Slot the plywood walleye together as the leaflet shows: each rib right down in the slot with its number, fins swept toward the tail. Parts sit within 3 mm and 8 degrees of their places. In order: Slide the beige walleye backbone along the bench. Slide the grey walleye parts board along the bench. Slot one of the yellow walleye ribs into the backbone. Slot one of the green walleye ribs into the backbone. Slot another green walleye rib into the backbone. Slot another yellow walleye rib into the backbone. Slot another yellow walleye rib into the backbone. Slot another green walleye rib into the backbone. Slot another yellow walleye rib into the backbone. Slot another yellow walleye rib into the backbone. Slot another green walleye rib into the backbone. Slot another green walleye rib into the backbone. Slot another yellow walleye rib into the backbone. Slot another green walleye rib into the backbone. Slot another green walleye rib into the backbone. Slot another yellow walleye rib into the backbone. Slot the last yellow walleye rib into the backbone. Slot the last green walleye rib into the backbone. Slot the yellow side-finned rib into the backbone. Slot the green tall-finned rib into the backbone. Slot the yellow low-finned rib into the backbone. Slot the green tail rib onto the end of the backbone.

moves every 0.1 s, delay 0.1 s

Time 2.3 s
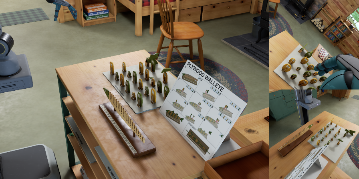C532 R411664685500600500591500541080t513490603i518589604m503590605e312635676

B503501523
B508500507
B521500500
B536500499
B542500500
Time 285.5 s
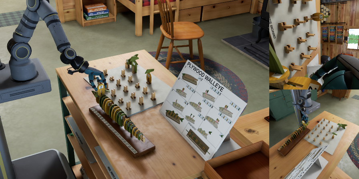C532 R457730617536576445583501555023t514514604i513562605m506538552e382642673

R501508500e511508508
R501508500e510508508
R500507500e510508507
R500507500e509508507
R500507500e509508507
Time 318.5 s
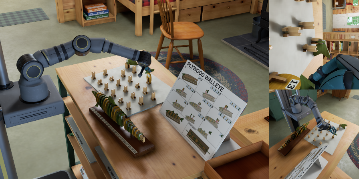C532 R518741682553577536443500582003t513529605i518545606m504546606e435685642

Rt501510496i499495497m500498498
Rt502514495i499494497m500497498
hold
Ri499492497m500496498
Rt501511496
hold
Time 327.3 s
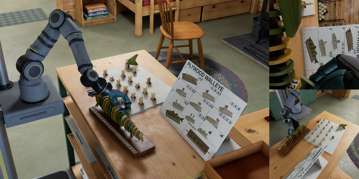C532 R488732572537578450581498558001t512532604i517546605m503546605e416650632

R501506500
R501506500
R500507500
R500506500
hold
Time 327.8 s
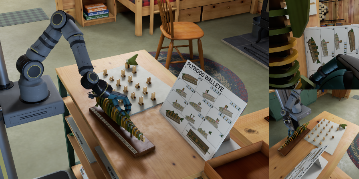C532 R488735572537578450582498558001t512532604i517546605m503546606e418651632

hold
R501500500
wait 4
R500500500
Rt501507498i500496499m500497499
Rt500501500i500499500m500499500
Rt500499500i500501500m500501500
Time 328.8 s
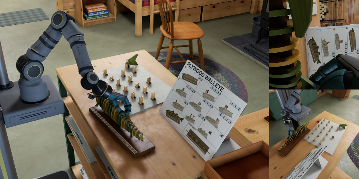C532 R488735572537578450582498558002t512531605i517546606m503547606e418651632

Rt500498500i500501500m500502500
Rt500498500i500502500m500503500
Rt500498500i500503500m500503500
Rt501495500i500506500m500506500
hold
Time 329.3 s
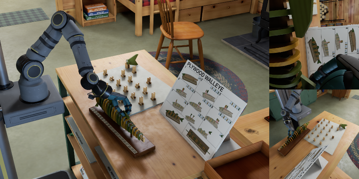C532 R488735572537578450581498558009t511528605i517550606m503550606e418651632

Rt501497500
hold
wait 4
R501486500500499500500t500497500i500503500m500502500
R501474504500498501500t500491500i500509500m500508500
R500466520500494501500t500491500m500509500
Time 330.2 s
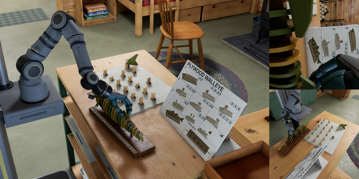C532 R488732572537578450581499559021t512523605i517556606m503556606e416649632

R499469539500490502500
R499479558500486502500i500503499m500503499
R499488568500484502500
R499495573500482502500
R499498575501481502500
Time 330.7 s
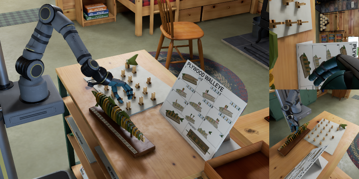C532 R488724590543579456571500570034t512516605i517563605m503563605e401641633

R499500575501480503500e478494506
R499500575501480503500e483497507
R499500575501479503500e487499508
R499500575501478503500e490500509
R499500575501478503500
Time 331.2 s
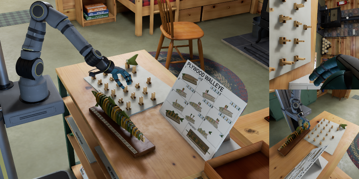C532 R488723623551581471547502588034t512516605i517563605m503563605e393640636

R499500575500478503500
R499500575500477503500
R499500575501477503500
R499500574501477503500e506512522
R500500574501477503500e507515524
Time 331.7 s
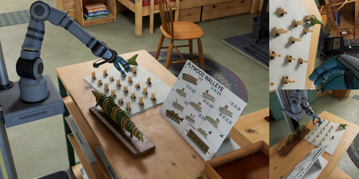C532 R487724650554583485521503598034t512516605i517563605m503563605e393642642

R500500575501477503500e509517525
R500500575501477503500e511519524
R500500575501478503500e513521523
R500500574501478503500e514523523
R500500574501479503500e516525522
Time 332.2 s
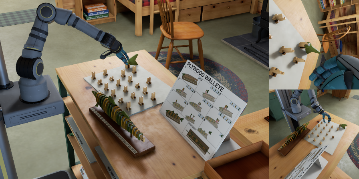C532 R487723680552585502491503600034t512516605i517563605m503563605e397650652

R500500574501479503500e519528521
R500500574501479502500e521532520
R500501574501480502500e524536519
R500508571501481502500
R500517565501482502500
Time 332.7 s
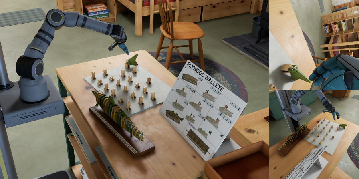C532 R487724710546587516463502593034t512516605i517563605m503563605e406663660

R501529551501484502500
R501537535501487501500
R501537519502490501500
R501532509502492501500
R501521503
